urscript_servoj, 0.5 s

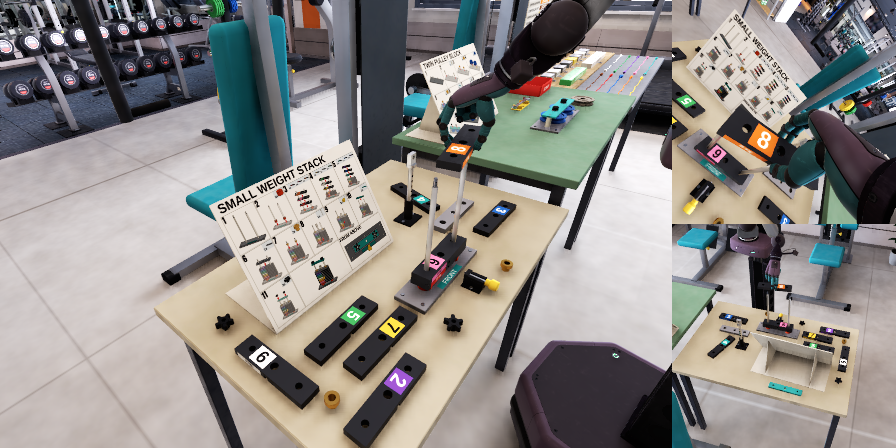R joints -35 31 26 106 103 -38 -86, 415 382 339, 6 -7 -100, 94 34 3, 39, tips 15 20 124, 25 74 125, 7 74 125, -10 43 56, -22 42 51. Torso joints 832. Base. Camera 11 1028 640, 66 -51 -56, -64 -77 -5
servoj([-0.6036, 0.5485, 0.4472, 1.8535, 1.7972, -0.6585, -1.5076])
rq_move(150)
set_thumb([0.015, 0.020, 0.124])
set_index([0.025, 0.074, 0.125])
set_middle([0.007, 0.074, 0.125])
set_ring([-0.010, 0.043, 0.056])
set_little([-0.022, 0.042, 0.051])
set_torso([0.832])
set_base([0.000, 0.000, 0.0000])

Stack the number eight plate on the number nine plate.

servoj([-0.6826, 0.6303, 0.4398, 1.7370, 1.8570, -0.8125, -1.4106])
rq_move(190)
set_thumb([0.020, 0.062, 0.107])
set_index([0.021, 0.053, 0.119])
set_middle([0.005, 0.054, 0.117])
